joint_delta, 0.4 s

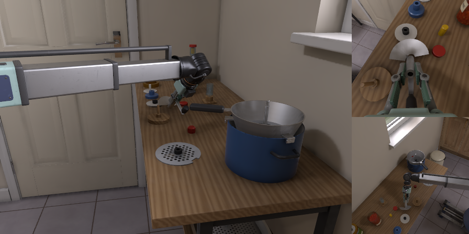R joints -23 88 212 196 42 -90 -93, 784 476 62, -29 61 -74, 91 42 0, 20. Torso joints 551. Base. Camera 607 -579 418, 16 91 -38, 99 -17 0

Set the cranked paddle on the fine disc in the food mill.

R520550496496462473547480 B500500500
